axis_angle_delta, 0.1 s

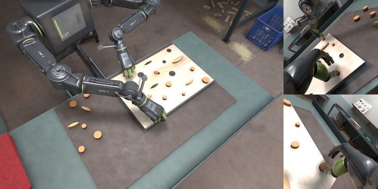R 714 -18 76, 9 3 -100, 94 32 10, 37, tips 15 21 125, 24 73 125, 6 73 125, -10 40 66, -21 39 59. L 421 68 71, 9 -3 -99, -93 34 -10, 24, tips 15 -27 124, 24 -66 125, 6 -66 125, -11 -42 63, -22 -40 57. Base. Camera 920 -353 937, -34 38 -86, 74 67 0

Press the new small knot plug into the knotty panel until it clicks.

right position: -2.9 -3.0 0.5; rotation: -0.02 0.00 -1.00 3.0; gripper: 2.6; thumb: 0.1 1.1 -0.2; index: 0.0 -0.4 -0.1; middle: 0.0 -0.4 -0.1; ring: 0.0 0.0 -0.2; little: 0.0 0.0 -0.1
left position: -0.3 0.0 -1.5; rotation: 0.68 -0.62 0.39 0.3; gripper: 2.4; thumb: 0.0 0.0 0.0; index: 0.0 0.0 0.0; middle: 0.0 0.0 0.1; ring: 0.0 0.0 0.1; little: 0.0 0.0 0.2
base: 0.0 0.0 0.0
